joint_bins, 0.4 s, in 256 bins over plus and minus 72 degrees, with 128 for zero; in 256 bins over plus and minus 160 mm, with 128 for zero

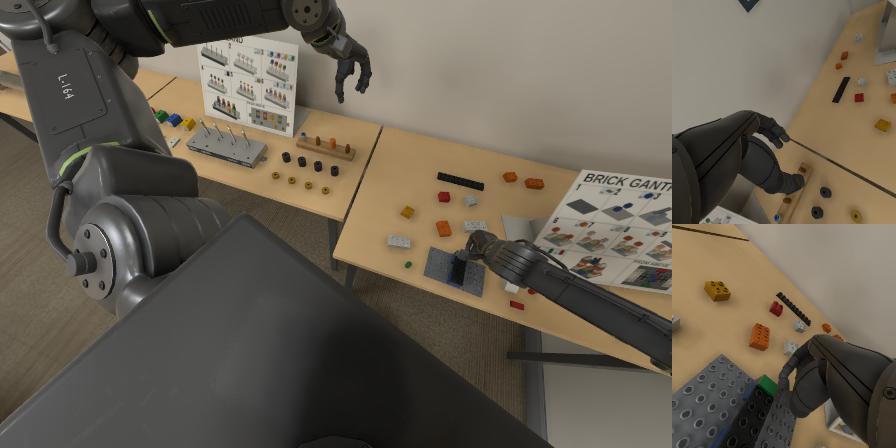R joints 74 40 -110 105 28 -50 80, 508 -106 838, 0 0 -100, 96 27 0, 0, tips 13 34 90, 16 41 91, 6 38 52, -8 35 47, -18 35 43. L joints 129 73 -121 114 84 -60 33, 511 310 1125, 0 0 -100, -98 18 0, 45, tips 12 -10 104, 20 -68 105, 5 -68 105, -8 -34 55, -18 -33 50. Torso joints 766. Base. Camera 106 41 1417, 38 29 -88, 61 -79 0

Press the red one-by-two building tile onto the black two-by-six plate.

129 129 129 130 129 124 131 0 126 117 132 126 138 132 128 127 131 128 128 129 128 128 128 128 128 128 128 128 128 128 142 128 128 128 128 128 128 128 128 128 128 128 128 128 128 128 128 128 128 128
